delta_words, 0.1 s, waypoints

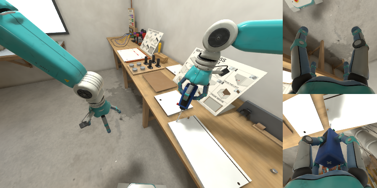R 196 265 290, -4 100 1, -66 -2 -75, 34, tips 0 -23 121, 23 0 120, 0 25 122, -25 0 122. L -177 392 265, -7 99 12, -88 0 -47, 126, tips 0 72 123, 73 0 123, 0 -73 123, -73 0 123. Base. Head 2 42. Camera 481, 0 67 74, 100 0 0

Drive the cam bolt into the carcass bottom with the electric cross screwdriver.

R right 3 down 14 near 2 tipnear 1 cw 1 close 15t500538470i453500455m500451451r548498452 L right 1 down 1 away 2 tipaway 0 close 1t500499500i501500500m500500500r500500500 B500500500 E498498
